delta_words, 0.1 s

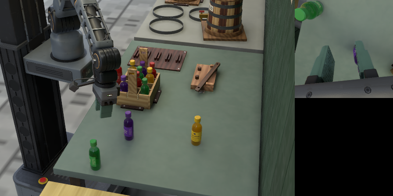R -152 817 1134, -11 99 -5, -40 0 92, 37. Base. Camera 993, 0 56 83, 100 1 0

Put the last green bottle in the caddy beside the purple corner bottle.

R left 21 down 10 near 46 tipaway 1 cw 8 tipright 3 B500500500
